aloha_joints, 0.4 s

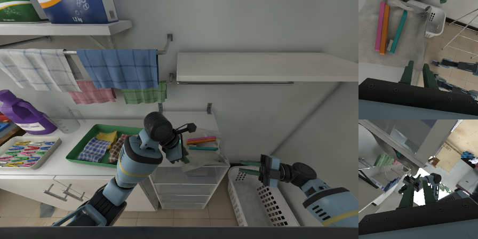R joints 12 48 -7 95 137 -71 -145, 384 -267 914, 18 98 -4, -66 9 -74, 22. L joints 49 -1 -34 111 41 -114 151, 405 -26 954, 3 -43 -90, -100 -5 0, 24. Torso joints 472. Base. Head 0 43. Camera 152 0 1397, 73 0 -68, 0 -100 0
[0.857, -0.016, -0.597, 1.936, 0.716, -1.988, 2.636, 0.22, 0.212, 0.831, -0.127, 1.657, 2.385, -1.241, -2.535, 0.20, 0.472, 0.000, 0.000, 0.000, 0.001, 0.749]

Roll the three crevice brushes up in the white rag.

[1.061, -0.061, -0.694, 1.643, 0.787, -1.905, 2.566, 0.27, 0.211, 0.832, -0.125, 1.660, 2.387, -1.241, -2.534, 0.20, 0.471, 0.000, 0.000, 0.000, -0.002, 0.748]
